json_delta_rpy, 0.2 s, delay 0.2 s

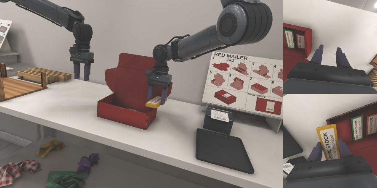R 202 -145 124, 0 0 -100, 16 99 0, 52. L 169 222 169, 0 0 -100, 1 100 0, 43. Base. Camera -574 -298 398, 91 27 -31, 31 -94 11

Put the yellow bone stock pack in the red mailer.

{"right": {"position": {"x": 2.0, "y": 16.3, "z": -3.9}, "rotation": {"roll": -0.1, "pitch": -0.1, "yaw": 0.5}, "grip": 0.45}}
